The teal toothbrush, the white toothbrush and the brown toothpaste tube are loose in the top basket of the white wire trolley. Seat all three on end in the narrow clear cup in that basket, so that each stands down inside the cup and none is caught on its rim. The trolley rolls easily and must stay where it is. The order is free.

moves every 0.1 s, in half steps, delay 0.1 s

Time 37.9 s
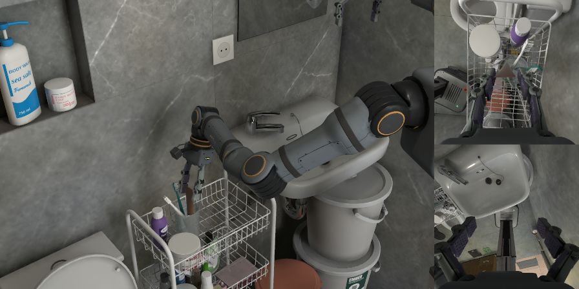C533 R603642641500600500597500524106e649609578 L472737558476594476431501572042e523682498

L511398504
L519388514
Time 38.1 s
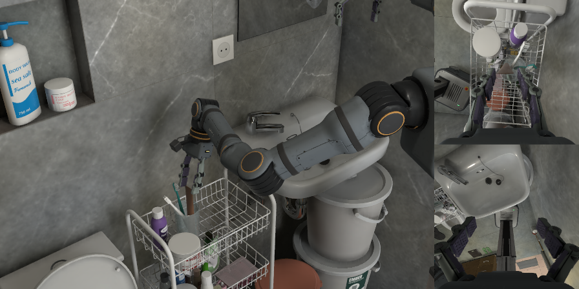C533 R603642641500600500597500524106e649609578 L473729558476594476431500572042e521679497

L526392519
L529412522
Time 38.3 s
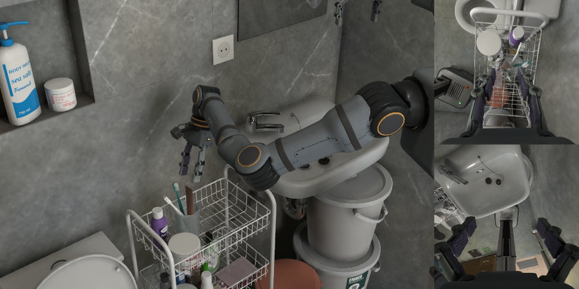C533 R603642641500600500597500524106e649609578 L474720560475594477431500572042e519675497

L525436518500500500500
L517464510
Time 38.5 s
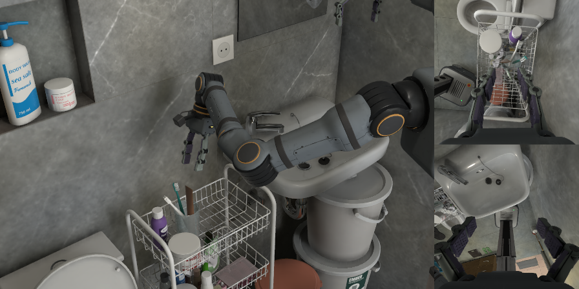C533 R603642641500600500597500523106e649609578 L476712562475594477431500572042e518674499

hold
hold
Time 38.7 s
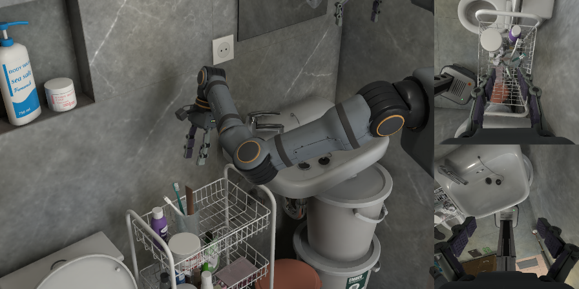C533 R603642642500600500597500523106e649609578 L477710563475594477431500572042e518674501

hold
hold
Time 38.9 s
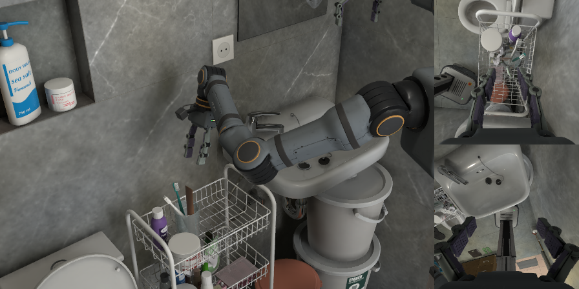C533 R603642641500600500597500524106e649609578 L478709563475594477431500572042e518674501

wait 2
L506496498
hold
